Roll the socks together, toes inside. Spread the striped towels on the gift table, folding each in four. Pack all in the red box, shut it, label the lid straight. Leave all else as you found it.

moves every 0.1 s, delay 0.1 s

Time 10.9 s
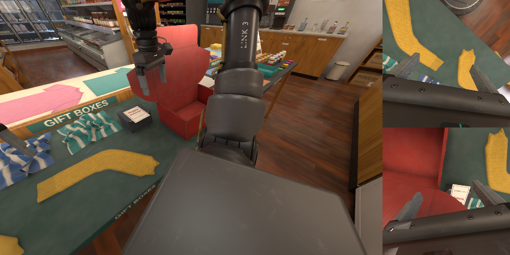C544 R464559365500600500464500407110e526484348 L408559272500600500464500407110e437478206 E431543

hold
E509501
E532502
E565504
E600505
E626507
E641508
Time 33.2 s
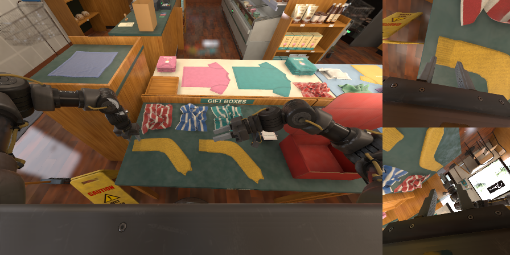C555 R521619317413549496484464408042e633589285 L418662337500600500600500509042e378556309 E500554

R476503492501494499500e483499520
R484502494501495499500e487499514
R491501497e492499508
hold
hold
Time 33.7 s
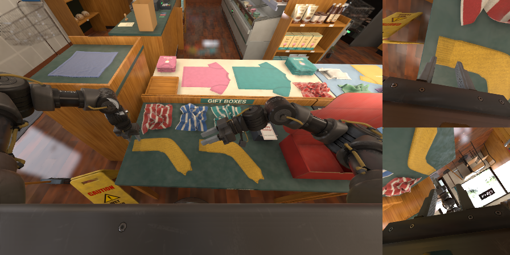C555 R510620314415551488493467406042e625589295 L418662337500600500600500509042e378556309 E500554

hold
hold
R498504498502497498500
R495510497504494495500
R491516495506491492500
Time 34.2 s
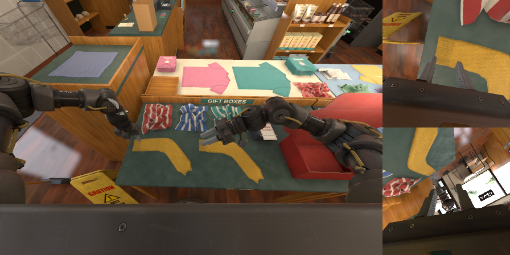C555 R509621314416552487495468405042e624589295 L418662338500600500600500509042e378556309 E500554

R489521494507489490500
R489523493508488489500
R490523494509488489500
R490522493509488489500
R490522494508488489500
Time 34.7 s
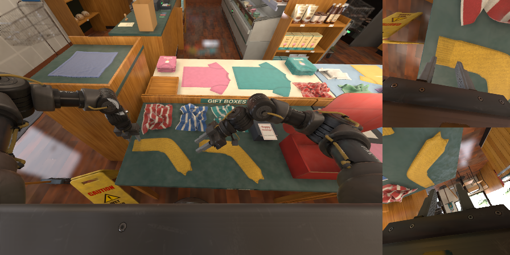C555 R504632311429567480509481402042e613588305 L418662337500600500600500509042e378556309 E500554

R489522494508487489500
R489523494509487489500
R490522494509488489500
R490522495509488489500
R490521495508488489500
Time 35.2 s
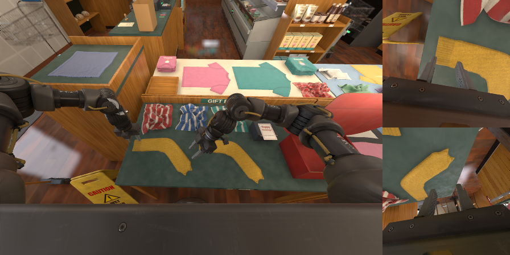C555 R499643308447582478527491404042e597587314 L418662337500600500600500509042e378556309 E500554

R490522495509488489500
R490522495509488489500e460495512
R490522495509488489500e458488513
R490522495508488489500e455485512
R490521496508488489500e455487509
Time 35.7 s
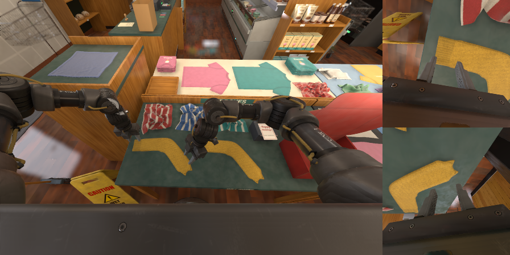C555 R494654306468593482546498411042e578584320 L418662337500600500600500509042e378556309 E500554

R490521496509488489500e452488506
R491520496509488489500e452487504
R492516497507490491500e460490501
R495511498505493494500
R498505499
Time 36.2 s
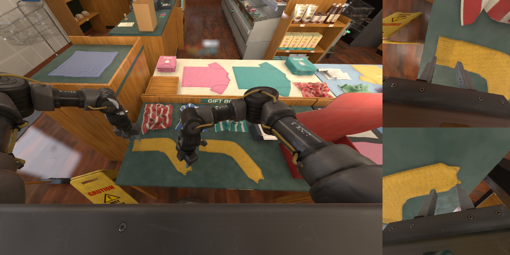C555 R490664304487599490562500422042e556578323 L418662338500600500600500509042e378556309 E500554

R500502499501499499500
hold
hold
hold
R500501500 L500503500
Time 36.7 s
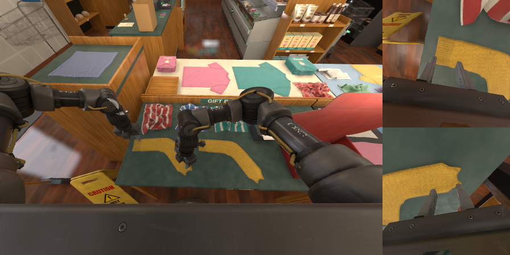C555 R489665304489599491563500423042e553578323 L418662337500600500600500509042e378556309 E500554

R500504500500500499500 L500505500
R500507500501500499500 L501509499
R499508500501500499500 L500511499
R499509500501500499500 L500512499500501500500
R499509500501500499500 L500512500
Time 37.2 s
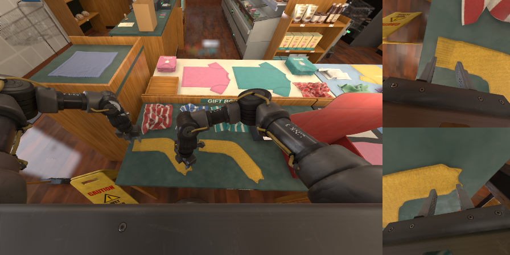C555 R489667304490599492564500423042e551579322 L418665337500600500600500509042e379558309 E500554

R499509500501500499500 L500512500
R500510500501500499500 L500512499
R500510500501500499500 L500512499
R499510500501500499500 L500512500
R499510500501500498500 L500512500500501500500
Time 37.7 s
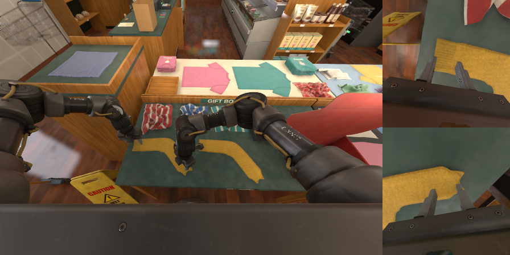C555 R489672304492599494564500423042e549582321 L418672337500600500600500508042e380562309 E500554

R500511500501500498500 L500511500
R501509499 L500509500
R500506500501500499500 L500507500
R500503500
R500501500501500500500
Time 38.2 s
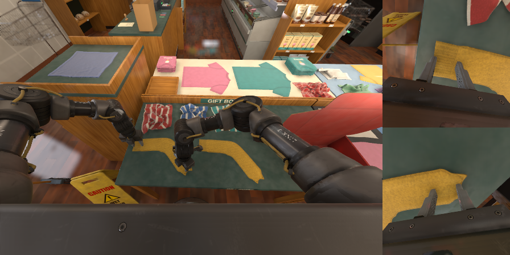C555 R488676304495600495564499423042e547585320 L418677337500600500600500507042e381566310 E500554

hold
hold
R500501500500500500497 L501501500500500500497
hold
R500501500500500500497
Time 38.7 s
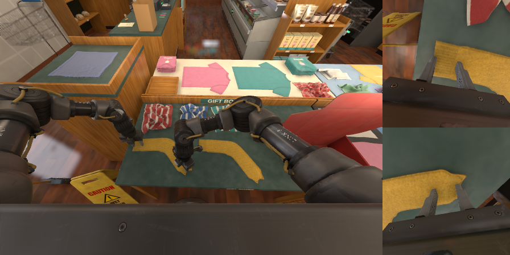C555 R488677304495600496563500423039e547585320 L418676337500600500600500507039e381566310 E500554

L500501500500500500497
R500501500500500500497
L500501500500500500497
R501501499499500500497
L500501499500500500497
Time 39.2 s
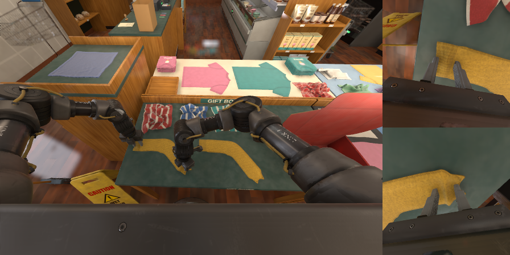C555 R488677304494600496563501423031e547585320 L418676337500600500600500507033e381566310 E500554

R500501500500500500497
R500501500 L500501500500500500497
R500501500500500500497
L500501500500500500497
R500501500499500500497
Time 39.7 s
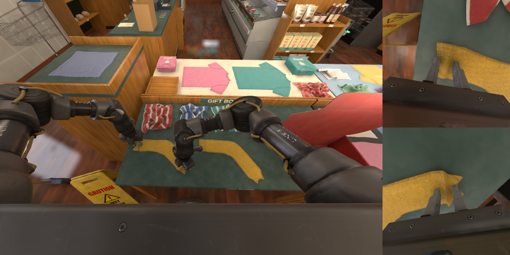C555 R488677304494600496563500423025e547585320 L418676337500600500600500507025e381566310 E500554

L500501500500500500497
R500501500500500500497
L500501500500500500497
R501501499500500499497
L500501500500500500497
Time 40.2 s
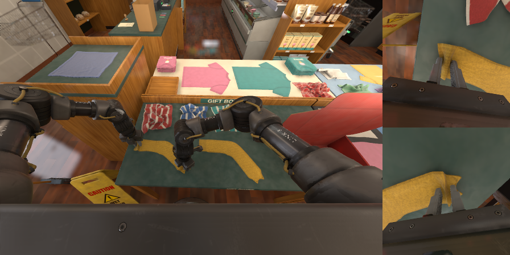C555 R488676304494600496563501423019e547585320 L418676337500600500600500507019e381566310 E500554

R500501500500500500497
L499501500500500500497
R500501500500500500497
L499501500500500500497
R501501500499500500497
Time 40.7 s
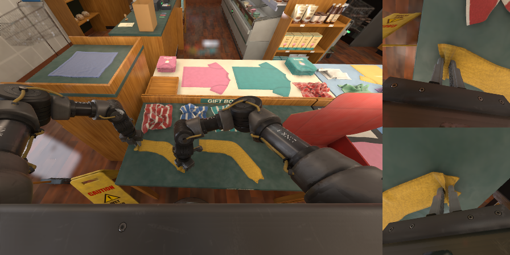C555 R488676304494600496563501423011e547585320 L418676337500600500600500507011e381566310 E500554

L500501500500500500497
R501501500500500500497
L500501500500500500497
hold
hold
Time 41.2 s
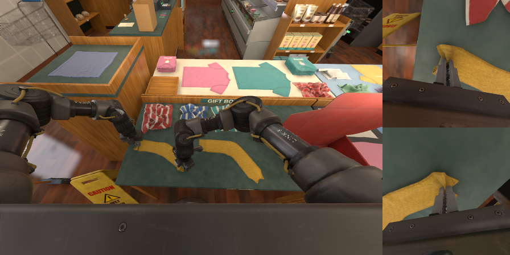C555 R488676304494600496563501423004e547585320 L418676337500600500600500507004e381566310 E500554

hold
R500501500499500500508
L499501500500500500508
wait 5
L499502500
hold
hold
hold
hold
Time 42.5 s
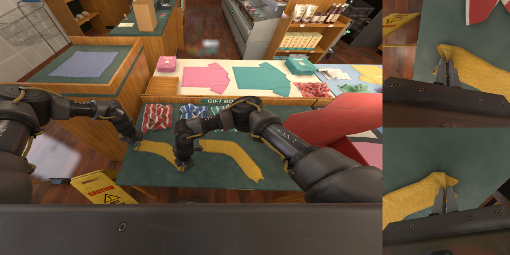C555 R488676304494600495563500423004e547585320 L418677337500600500600500507004e381566310 E500554

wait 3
R501493503501500500505 L503493501500500498505
R501483506 L506484502500500497500
R502472511502501501500e504475509 L512473504500500495500
R503467512e504463512 L516467504500501493500
R505467511502501502500e507464511 L520466505500501492500e494479498
R506470508502501502500e510472508 L522469505500501492500
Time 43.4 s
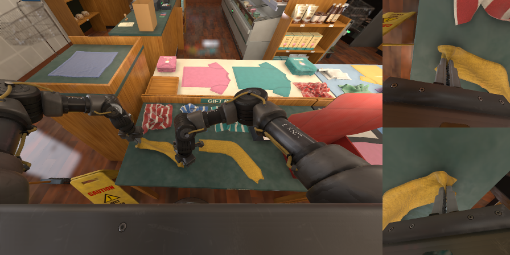C555 R489667307493600498563503422004e549576322 L422668338506600501600494507004e379561309 E500554

R509475505503501502500 L525475504500501493500
R514480503504501501500 L527479504500501494500
R520482501504501501500e514476505 L530482503500501495500
R525482499504501501500e517472505 L532482503500501495500
R531483499504501501500e526475505 L536483502500501495500
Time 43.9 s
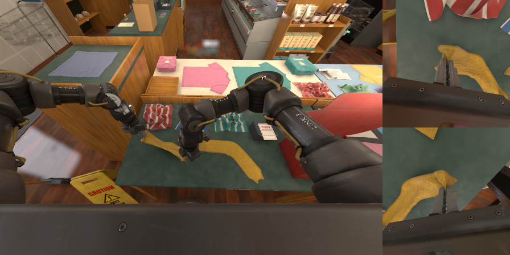C555 R494656310491600503561508421004e555565326 L433656341517599501598483505004e380555310 E500554

R535484499504502501500 L538484503500502495500
R540486499504502501500 L540485503500502495500
R543487499504501501500 L541486503500501495500
R545489499504501501500 L542488502501501495500
R545490499504501501500 L542490502501501495500
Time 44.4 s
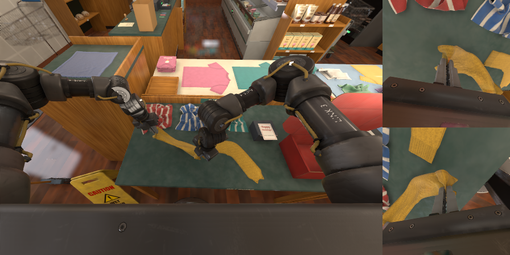C555 R512647309488599511559516421004e570556327 L453648342525597500597475503004e387553315 E500554

R544492499504502501500 L542491502500501495500
R543494499504502501500 L541493502500501496500e526499513
R542496499504501501500 L541496502500501496500
R539498499503501501500 L539498502500501496500
R538499499503501501500e547501482 L539499503500501495500
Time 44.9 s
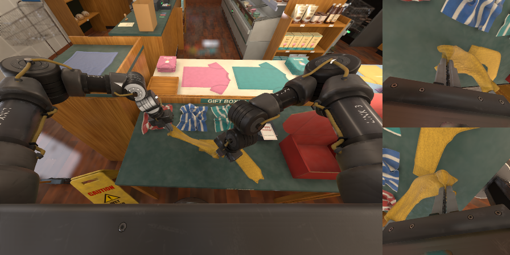C555 R532644309487598518557522421004e593553323 L472644343532595500595468501004e399553320 E500554

R537500499502502501500e548502478 L538499503500501495500
R537500499502502501500e550503474 L538500503500501496500
R536500499502502502500e552504468 L539499502501501496500
R537500499502501501500 L539500502501501496500
R537500499502501501500 L539500502500501496500
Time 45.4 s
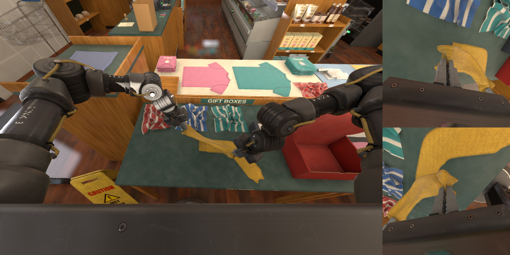C555 R551643309485596522554527420004e618554311 L491643344538592499592462499004e412556324 E500554

R537501499502502501500 L539500502500501496500
R537501500502502502500 L539500503500501496500
R538501500502502501500 L539501503500501496500
R538501500502501501500 L539502502500501496500
R538501499502501501500 L540501502501501496500
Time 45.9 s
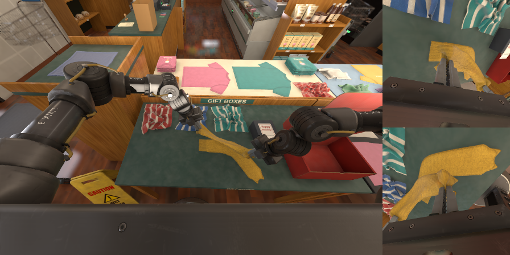C555 R571643308484595526551531420004e640557288 L512643346545589498589455498004e426560326 E500554

R536502499502502501500 L538502503501501496500
R530502500502502501500 L531502502500501497500e527503499
R521501500 L522502501500501498500
R511500501 L511500501
R503500500 L503500501
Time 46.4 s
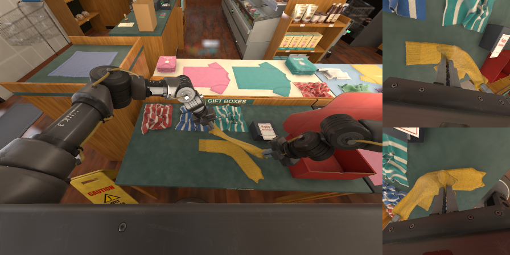C555 R587644308483594529549534420004e652557266 L529644347549587497587451496004e440563326 E500554

hold
hold
hold
hold
hold
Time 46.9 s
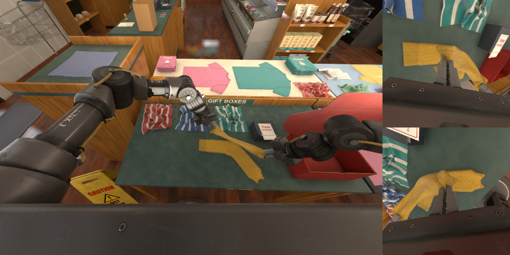C555 R588644308483594529549534420004e653557265 L530644347550587498587450496004e441563326 E500554

hold
R500505500499500500500 L500505500500500501500
R500510500498500499500 L501510500500500502500
R500516500497500498500 L501516499500500504500
R500519500496500497500 L500519500500500506500
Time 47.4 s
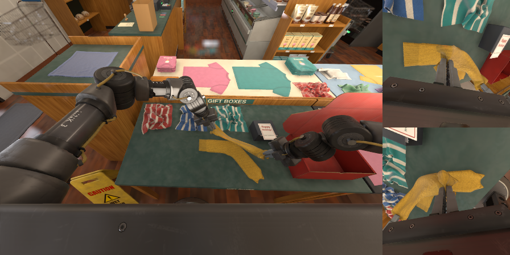C555 R588646308483595528549532419004e653558266 L530646347549587497587451496004e443564326 E500554

R499520499495500497500 L498520499501500507500
R497518497494500497500 L497519497501500506500
R494516492494500496500 L494517492501500506500
R492515487495500496500 L491515488500499506500
R491515486495500496500 L490515486500500507500
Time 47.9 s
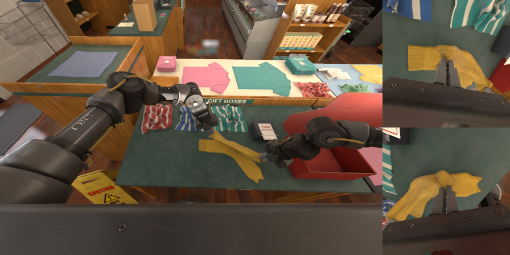C555 R587655307488597519551523417004e648562275 L529655346540592498592460495004e449567325 E500554

R491516487494500497500 L491516487500500506500
R492517489494500497500 L493517488501500506500
R493518490494500496500 L493518490500500506500
R494519491494500496500 L494519492500500506500
R495519493494500496500 L495519493500500506500
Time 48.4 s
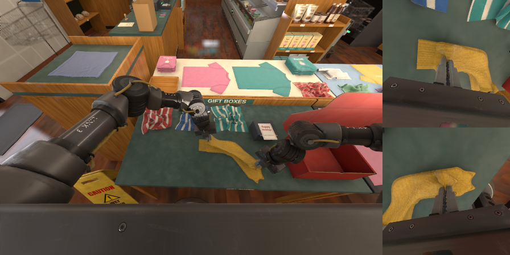C555 R583664301494599510552512415004e641567285 L525664340530595499595470495004e451570324 E500554

R496519494495500497500e485510516 L496519493501500505500
R497519495495500497500 L496519495501500505500
R498516496496500498500 L497516497
R498511498497500498500 L499512498500500503500
R499506499
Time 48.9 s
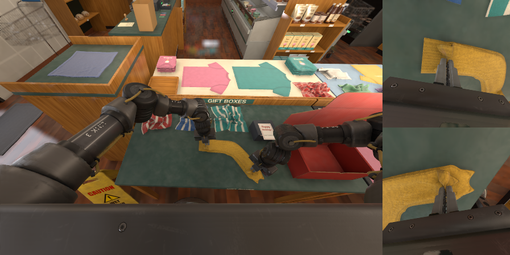C555 R581673298499600501552501415004e634572292 L523673337522598499597478495004e457574321 E500554

L500502499
hold
hold
hold
R503500496500500500540 L495500500500500502540
R505501492 L490500501500500504500
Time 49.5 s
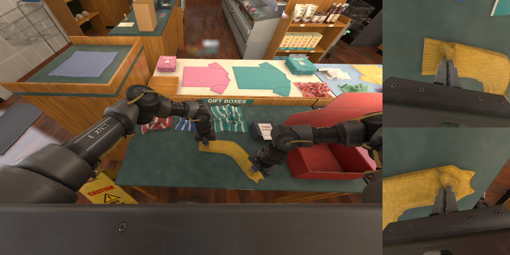C555 R581675298500600500552500415004e633573293 L523675337520598499598480495004e458575321 E500554

R507501488 L487500501500500506500
R506501489 L488500500500500506500
R504501493 L493500500500500504500
L496500500
hold
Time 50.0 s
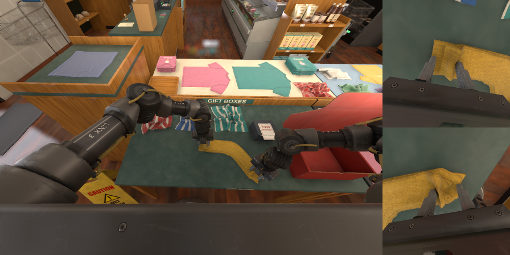C555 R583675294500600500552500415044e636574290 L518675337513599499599487495044e459574321 E500554

hold
hold
L499493500
R500501499501500501500 L497485500500500499500
R500501500502500501500 L494477501500500497500
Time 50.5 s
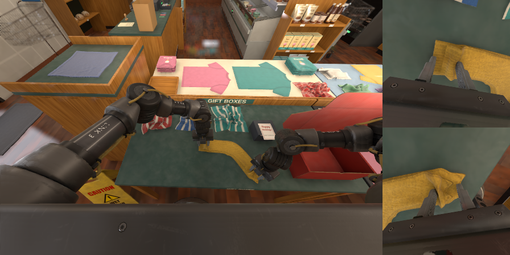C555 R583675294500600500552500415044e636574289 L518674337512599499599488495044e459574321 E500554

R500501499502500501500 L491472500500500496500e478479510
R499500500502500501500 L489470500500498495500
L489470500500496494500
R500501500 L488471499500494492500
L486472497501492491500
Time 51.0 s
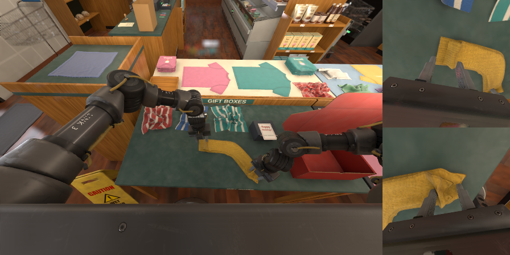C555 R583676294498600503552503415044e638574287 L514661337519598500598481498044e447565325 E500554

R500501500501500500500 L484474495501491491500
L482474494500490490500
L480475492500491490500
R500501500500500501500 L480477491500491491500
L483482492500493493500
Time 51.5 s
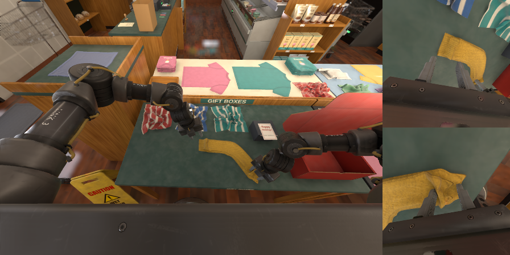C555 R583676294498600504552504415044e638575287 L505648335534594506593465512044e424561326 E500554

R500501500 L487488495500495494500
L493494497500497497500
hold
L500500500500500500500
hold
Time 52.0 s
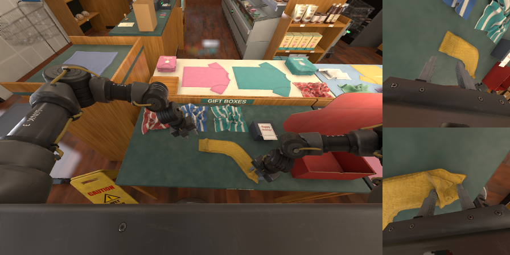C555 R584676294498600504552505415044e639575286 L500642332541591509589458519044e413560324 E500554

L500500500
R500500500500500500497
hold
hold
R500501500500500500497
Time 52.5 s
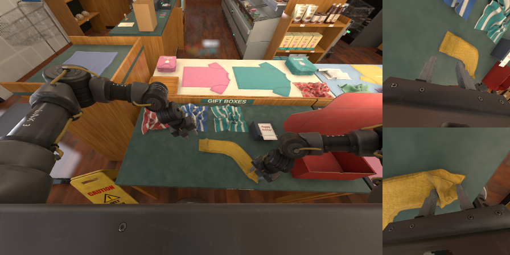C555 R583676294497600504552505415041e639575286 L500642332541591509589458519044e413560324 E500554

hold
R500501499500500500497
hold
R500501500500500500497
hold
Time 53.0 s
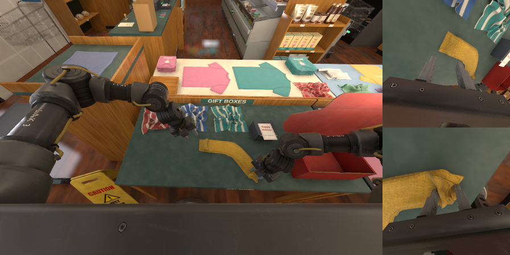C555 R583676294497600504552505415032e639575286 L500642332541591509589458519044e413560324 E500554

R500500500500500499497
hold
R500501500500500500497
hold
R500501499500500500497
